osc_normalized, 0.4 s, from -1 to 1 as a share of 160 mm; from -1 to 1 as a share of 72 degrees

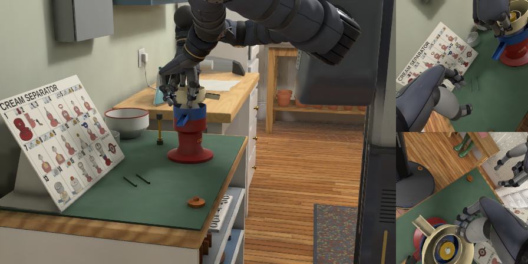R 447 -112 229, 8 -27 -96, -25 93 -28, 0, tips 14 40 124, 25 52 125, 6 54 124, -10 43 56, -22 41 51. L 432 108 248, 0 0 -100, -89 45 0, 39, tips 15 -19 124, 23 -74 125, 6 -74 125, -10 -41 66, -21 -40 59. Base. Camera 156 1319 517, 18 -95 -27, -98 -19 0

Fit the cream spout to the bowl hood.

[0.010, -0.007, -0.069, -0.011, -0.005, -0.065, 1.00, 0.000, 0.000, 0.000, 0.000, 0.000, 0.000, 0.000, 0.000, 0.000, 0.000, 0.000, 0.000, 0.000, 0.000, 0.000, 0.000, 0.000, 0.000, 0.000, 0.000, 0.000, 0.18, 0.000, 0.000, 0.000, 0.000, 0.000, 0.000, 0.000, 0.000, 0.000, 0.000, 0.000, 0.000, 0.000, 0.000, 0.000, 0.000, 0.000, 0.000]
